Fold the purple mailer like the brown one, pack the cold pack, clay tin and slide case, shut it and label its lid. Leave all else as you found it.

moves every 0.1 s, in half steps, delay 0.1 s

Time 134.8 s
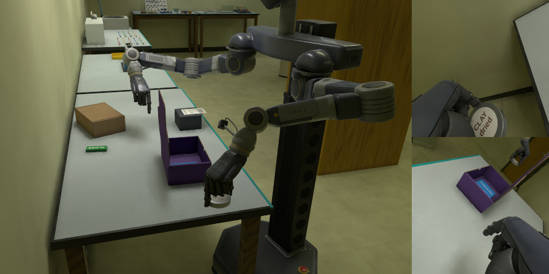C525 R434635630500600500547500412072t515488623i515605623m506544574r490540566l479539559e487600676 L511638459500600500578500562046t515495626i515414628m507455562r490457556l478459551e608568462

L478498607502514499500e447502488
L478498607502514499500e435502490
L475498606500514500500e428506489
L475496606500514500500e416506495
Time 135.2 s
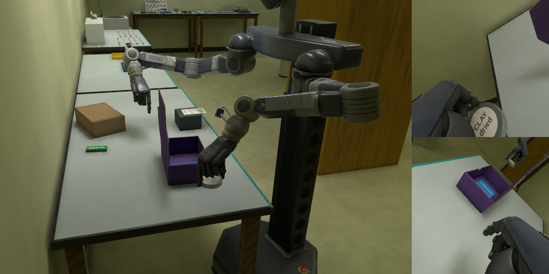C525 R434635630500600500547500412072t515488623i515605623m506544574r490540566l479539559e487600676 L506637483500600500585500553046t515495626i515414628m507455562r490457556l478459551e597568460

L473496607503514501500t502491500e408506502
L471498605501514502500e398510510
L471498605500514500500e393510516
L471498605502514499500e390508529
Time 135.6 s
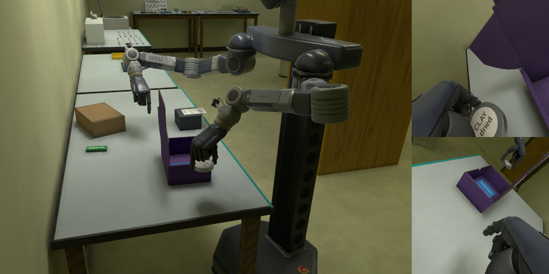C525 R434635630500600500547500412072t515488623i515605623m506544574r490540566l479539559e487600676 L500637506500600500590500544046t516495626i515414628m507455562r490457556l478459551e577570461

L468498604502514499500e392506537
L466498603500512500500t499491500e393508545
L466496603500512500500e398508554
L466496603501512502500e404510565
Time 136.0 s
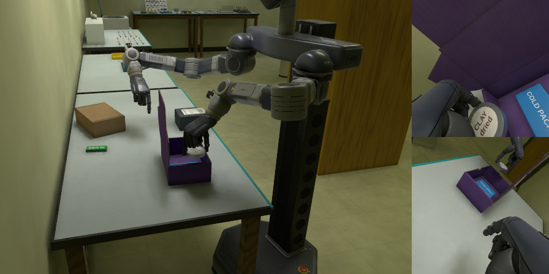C525 R434635630500600500547500412072t515488623i515605623m506544574r490540566l479539559e487600676 L493637529500600500594500535046t516495626i515414628m507455562r490457556l478459551e553571469

L463498602501512502500e412506570
L462498600500512500500
L460496600500510500500
L464502593501510502500e441512573
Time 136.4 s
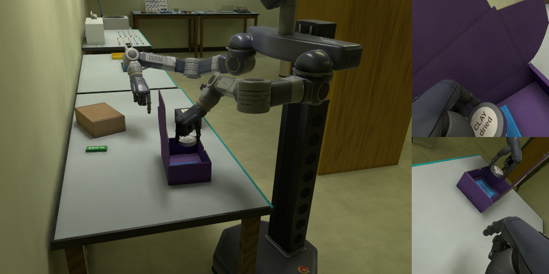C525 R434635630500600500547500412072t515488623i515605623m506544574r490540566l479539559e487600676 L485637552500600500596500526046t515495626i515413628m507455562r490457556l478459551e534573484

L480532558e464520548
L496562518e484534522
L504576499e493542504
L503576497e498542505
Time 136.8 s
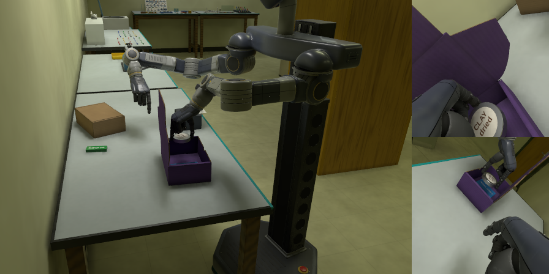C525 R434635630500600500547500412072t515488623i515605623m506544574r490540566l479539559e487600677 L479644565500600499598500522046t515495626i515413628m507455562r490457556l478459551e525577496

L501570497e498536505
L504562499
L504548499
L504536499t500493500i500502500
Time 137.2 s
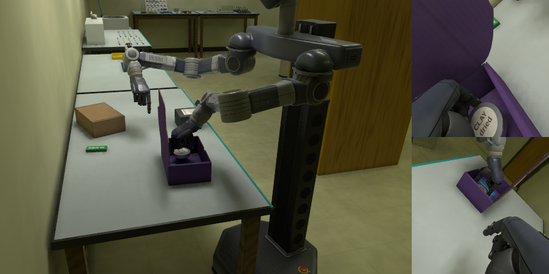C525 R434635630500600500547500412072t515488623i515605623m506544574r490540566l479539559e487600676 L479659565500600500598500522046t515495626i515413628m507455562r490457556l478459551e524586497

L502518499t500498500i500501500
L502504499500500500500t500501500i500499500
Lt500502501i500497500
Lt500503500i500496499
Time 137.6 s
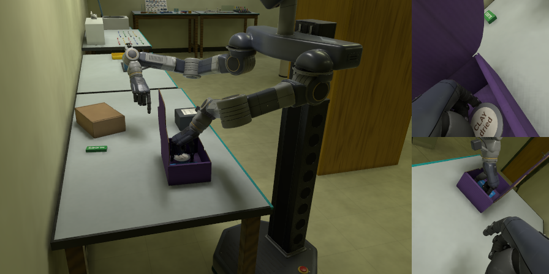C525 R434635630500600500547500412072t515488623i515605623m506544574r490540566l479539559e487600676 L479664565500600500598500522047t515496625i515414628m507455562r490457556l478459551e524589498

Lt500503500
Lt500502500
hold
hold
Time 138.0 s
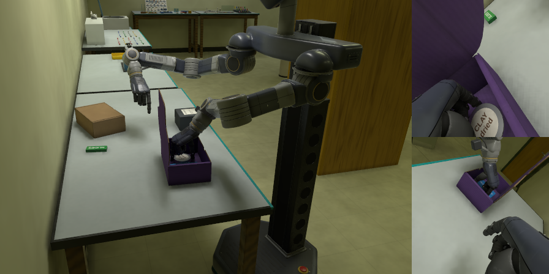C525 R434635630500600500547500412072t515488623i515605623m506544574r490540566l479539559e487600676 L479664565500600500598500522050t515499626i515413628m507455562r490457556l478459551e524589498

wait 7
L505500496
hold
hold
hold
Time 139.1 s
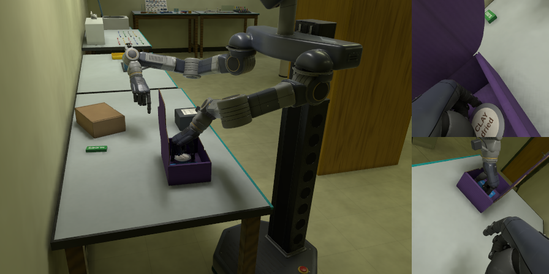C525 R434635630500600500547500412072t515488623i515605623m506544574r490540566l479539559e487600676 L480664565500600500598500522051t515500626i515414628m507455562r490457556l478459551e525589497

hold
L502498499t500509498i500489498m500501505r500502504l500501502
Lt500510498i500485497m500502507l501502505
Lt500510498i500485497m500501508r500502507l500501504
Li500490497m500500506
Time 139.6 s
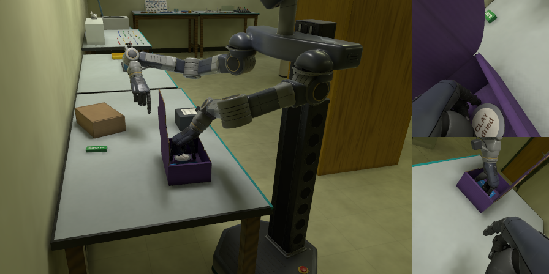C525 R434635630500600500547500412072t515488623i515605623m506544574r490540566l479539559e487600676 L480664565500600500598500522060t515506625i515406627m507456567r490459559l478460553e525589497

Li500494498m500500505r500500504l500500502
Lr500500502
Lt500501500r500500502
Lr500500502l500500502
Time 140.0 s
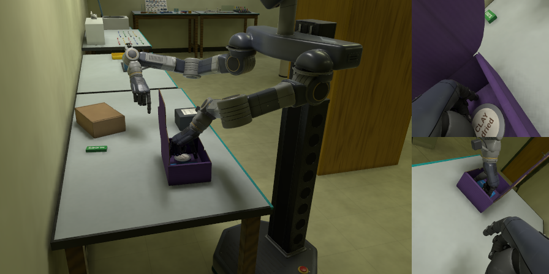C525 R434635630500600500547500412072t515488623i515605623m506544574r490540566l479539559e487600676 L480664565500600500598500522069t515511623i515398625m507457574r490460564l478460557e525589497

Li500497499
hold
Ll501500501
hold
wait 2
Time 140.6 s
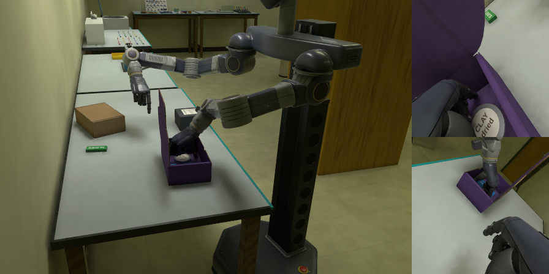C525 R434635630500600500547500412072t515488623i515605623m506544574r490540566l479539559e487600676 L480664565500600500598500522071t515512623i515395624m507457574r490459566l479460559e525589497

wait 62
L502472499
L502444499e500468494
L502424499e501456491
L504414499e501452491
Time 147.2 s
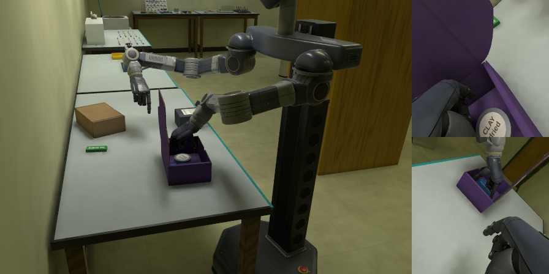C525 R434635630500600500547500412072t515488623i515605623m506544574r490540566l479539559e487600676 L480657564500600500598500522071t515512623i515395624m507457574r490459566l479460559e525586497

L502406499e504446494
L506406494e509448490
L519440457e532466457
L536478420e558484423
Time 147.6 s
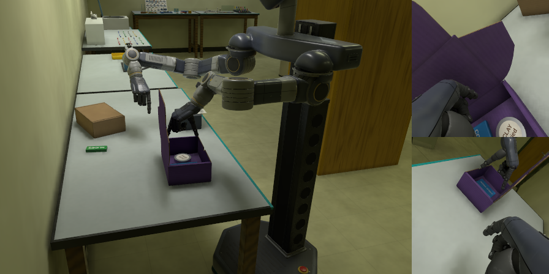C525 R434635630500600500547500412072t515488623i515605623m506544574r490540566l479539559e487600676 L480637563500600500598500522071t515512623i515395624m507457574r490459566l479460559e526575494

L544496400e576494413
L545500398e586496418
L544498400e595492425
L543498403e603490435
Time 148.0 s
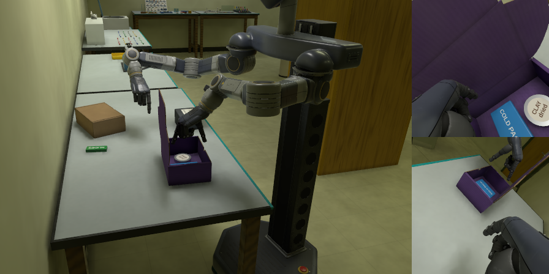C525 R434635629500600500547500412072t515488623i515605623m506544574r490540566l479539559e487600676 L489636542500600500598500522071t515512623i515395624m507457574r490459566l479460559e541572477

L545498402e613490442
L545498402e619490453
L545496402e625490463
L544498400e627492475
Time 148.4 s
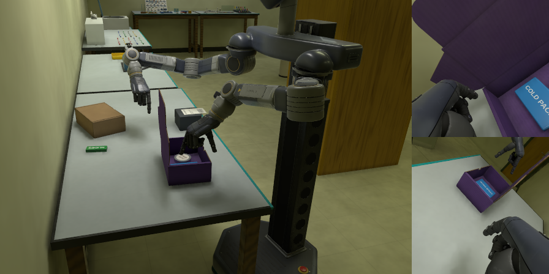C525 R434635630500600500547500412072t515488623i515605623m506544574r490540566l479539559e487600676 L498636520500600500598500522071t515512623i515395624m507457574r490459566l479460559e566570463

L544498400e627490488
L544498400e621488501
L544496400e612486512
L544496400e602486520
